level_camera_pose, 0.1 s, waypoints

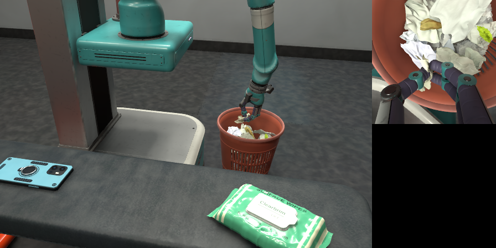R 223 586 1041, -14 98 15, 63 21 -75, 0, tips 0 -11 121, 10 1 123, -10 1 122. Camera 876, 0 51 86, 100 0 0
R556646510486598515563521425000t500500500i500500500m500500500

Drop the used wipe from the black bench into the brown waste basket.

R556647511487598516563521425000t500514493i500488494m500489495
